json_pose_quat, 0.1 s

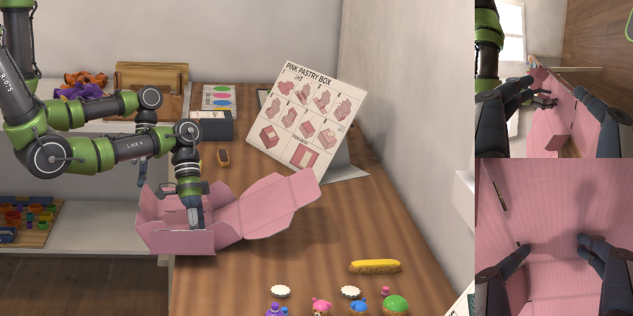R 525 -35 881, 15 3 -99, -3 100 3, 70, tips 0 -44 145, 12 42 147, -12 43 147. L 367 177 954, -3 -95 -32, 1 32 -95, 60, tips 0 39 145, 12 -38 146, -12 -38 146. Base. Camera 555 -1640 1690, 4 93 -36, 100 -3 3
{"right": {"position": [0.525, -0.035, 0.881], "rotation": [0.077, -0.013, 0.997, 0.014], "gripper": 0.070, "thumb": [0.000, -0.044, 0.145], "index": [0.012, 0.042, 0.147], "middle": [-0.012, 0.043, 0.147]}, "left": {"position": [0.367, 0.177, 0.954], "rotation": [0.010, -0.013, -0.814, 0.581], "gripper": 0.060, "thumb": [0.000, 0.039, 0.145], "index": [0.012, -0.038, 0.146], "middle": [-0.012, -0.038, 0.146]}, "base": [0.000, 0.000, 0.000]}

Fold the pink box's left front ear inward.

{"right": {"position": [0.525, -0.035, 0.870], "rotation": [0.078, -0.013, 0.997, 0.010], "gripper": 0.076, "thumb": [0.000, -0.045, 0.146], "index": [0.012, 0.051, 0.148]}, "left": {"position": [0.380, 0.176, 0.919], "rotation": [0.000, 0.007, -0.806, 0.592], "gripper": 0.061, "thumb": [0.000, 0.040, 0.145]}}
